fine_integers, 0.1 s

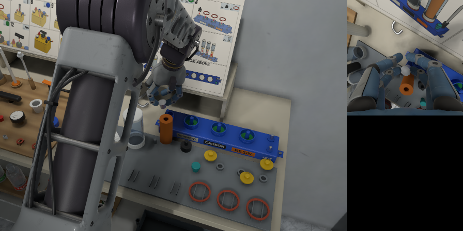R 930 80 120, 9 25 -96, 52 -84 -17, 5, tips 18 -11 145, 18 10 145, -18 17 147, -18 -17 147. Camera 287 -162 748, 66 21 -72, 32 -95 2
93041,8008,11968,-28112,-7669,-2262,506,1843,-1142,14486,1842,964,14457,-1842,1692,14674,-1842,-1737,14664

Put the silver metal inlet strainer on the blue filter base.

94247,5975,10091,-28396,-6724,-2461,502,1842,-1139,14441,1842,922,14436,-1842,913,14424,-1842,-931,14402
